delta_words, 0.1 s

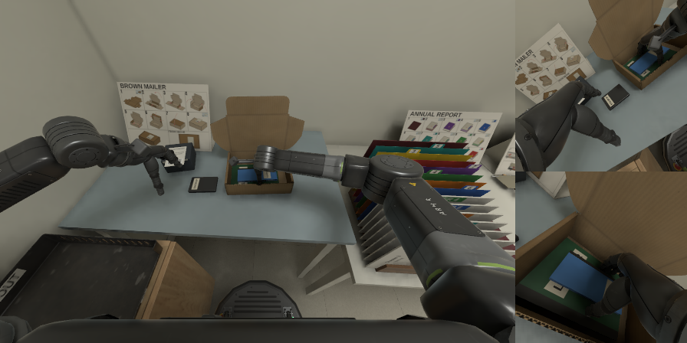R 7 552 470, 0 100 2, -5 -2 100, 86, tips 15 -4 125, 21 97 126, 4 97 125, -12 98 121, -27 94 107. L -264 395 323, 13 99 -9, -16 -7 -99, 96, tips 21 7 125, 21 -102 125, 4 -110 125, -13 -112 120, -30 -108 99. Base. Head 0 49. Camera 586, 0 75 66, 100 0 0

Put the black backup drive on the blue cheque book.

R up 1 close 1t500500500i500500500m500500501r500500500l499504498 L right 0 tipaway 0t494505498i500497499m500503501r500505502l501502502 B500500500
